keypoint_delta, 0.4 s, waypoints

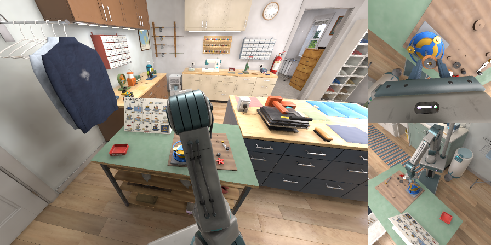R 6 520 577, -1 100 -1, 76 1 65, 39. Base. Camera 1540, 0 57 82, 100 0 0

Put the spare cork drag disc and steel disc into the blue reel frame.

R488507499502500502495500496 B500500500
